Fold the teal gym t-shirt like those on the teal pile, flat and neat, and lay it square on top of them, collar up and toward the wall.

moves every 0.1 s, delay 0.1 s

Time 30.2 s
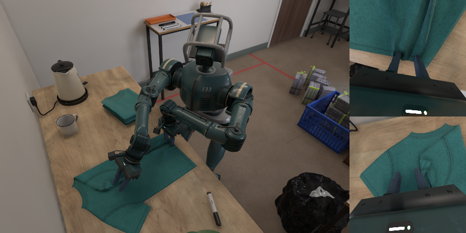C542 R442707376455582465438500578037e468668470 L493720446500600500438500578036e558672407

R493491511502500498500 L493500509
R493493512501500498500 L494500509
R493494512501500498500 L494500508
R493496511 L495500508
R494497509502500499500 L496500506
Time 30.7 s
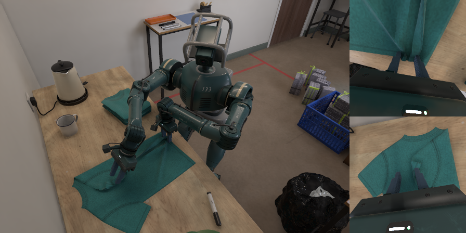C542 R438703382458584466438500578037e459663475 L489720450500600500438500578036e553672409

R495498507501500499500 L497500504
R497499504 L498500502
R499500502
hold
hold
L501501500502500502504
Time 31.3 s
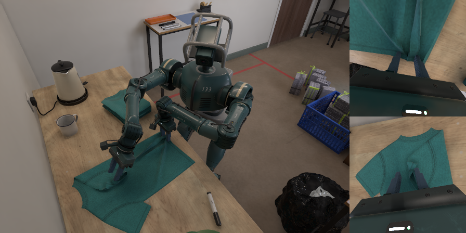C542 R437702385459585467438500578037e455661477 L488720452500600500438500578036e551671410

L502502499504500503508
L502502498504500503500
L501501498503500503504
L501501498503500502500
L502501498503500502504
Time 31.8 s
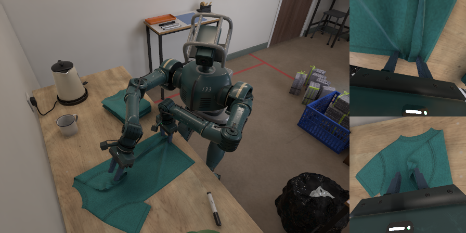C542 R437702385459585467438500578037e455661477 L489720451496600505438493578048e555674408

L502501498
L501501498501500501505
L501501498
L502501497501500500504
L502502498500500500500
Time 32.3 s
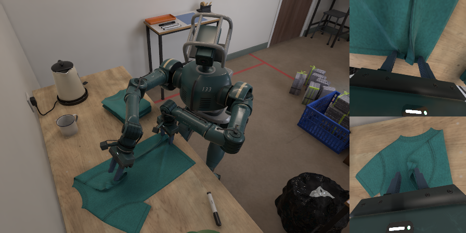C542 R437702385459585467438500578037e455661477 L490720450494599508438490578056e557675407

L502502498
hold
hold
hold
hold
L500498499499500499500e499494501
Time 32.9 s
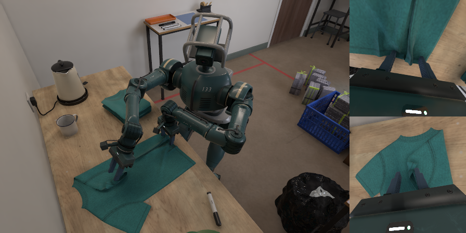C542 R437702385459585467438500578037e455661477 L490720450494599508438490578060e558675407

L501494499
L501489499498500498500
L501486499497500498500
L500484499497500498500
L500483499498500498500
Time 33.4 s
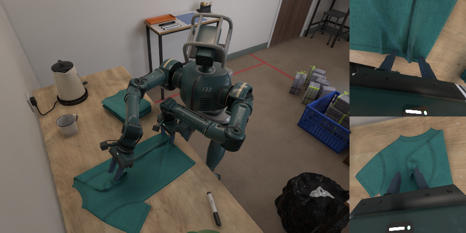C542 R437702385459585467438500578037e455662477 L491716449496600505438494578060e557671408

L499483498498500498500
L499485498497500498500
L499487498
L499490498498500499500
hold
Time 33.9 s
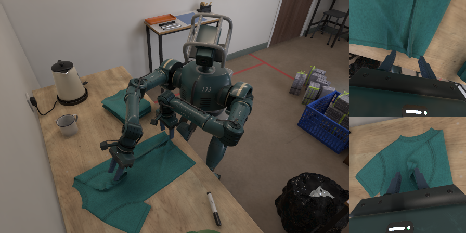C542 R437702385459585467438500578037e455662477 L490708448499600501438499578060e555666410

hold
L500500500
hold
R499500500500500500497 L500500499500500500495
R498500501 L504499495
R496501503500500499494 L508499490500500500494
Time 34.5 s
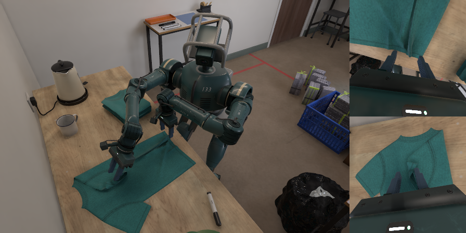C542 R436702385459585467438500578034e455662477 L490707447500600500438500578055e554665410

R492501505499499499500 L512499486
R489502506498499500497 L514500483500500500495
R487503508497499500500 L516500480
R486505509497498499497e480495514 L518500478500500500495
R485507509497498499500 L519500476
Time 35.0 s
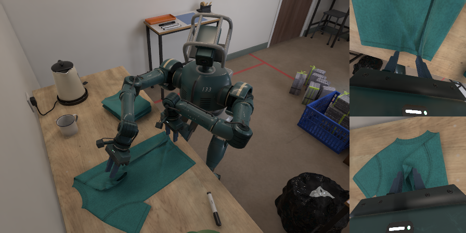C542 R432703388460584464437503577024e448661481 L497707439499600500438500578041e562666407

R485509508497498499497 L520500475500500499495
R486511507497498499500 L521500475e527501495
R487512506496498499497 L521500475500500500495
R490512504496498499500 L520502476
R492512502497498499497 L519505477500500500495
